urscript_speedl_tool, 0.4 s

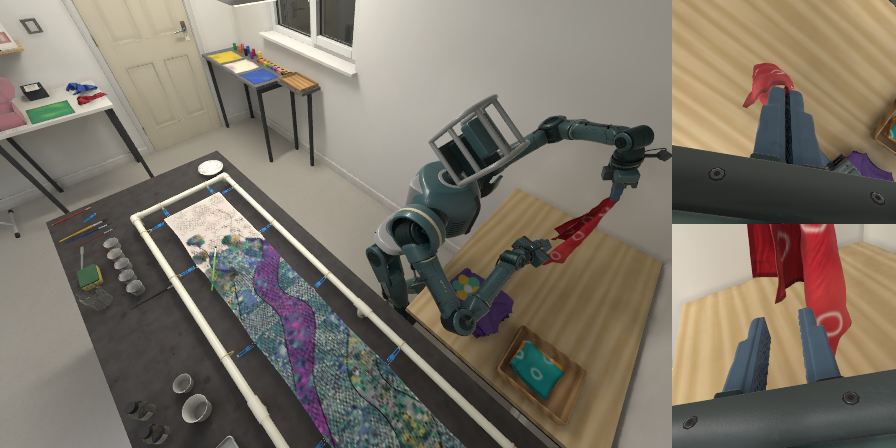R 829 825 614, 87 17 46, 46 -1 -89, 24. L 938 594 646, 38 91 -17, -39 -1 -92, 2. Base. Camera 1830, 3 76 64, 100 -3 0

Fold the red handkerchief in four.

speedl(in_tool([0.003, -0.011, 0.077, -0.03, -0.13, 0.01]), a=5) # right
rq_move(199) # right
speedl(in_tool([0.000, 0.000, 0.000, 0.00, 0.00, 0.00]), a=5) # left
rq_move(249) # left
set_base([0.000, 0.000, 0.000])
